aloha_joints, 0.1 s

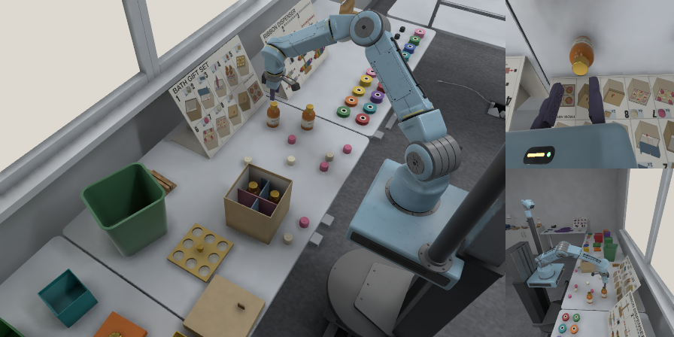R joints 34 55 38 81 -56 66 -16, 650 -140 157, 0 0 -100, -18 98 0, 41. Torso joints 584. Base. Camera 101 884 1093, 34 -55 -76, -85 -53 1
[0.599, 0.968, 0.665, 1.406, -0.969, 1.160, -0.281, 0.56, 0.584, 0.000, 0.000, 0.000]

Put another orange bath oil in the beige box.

[0.601, 0.971, 0.667, 1.415, -0.976, 1.149, -0.267, 0.56, 0.583, 0.000, 0.000, 0.000]
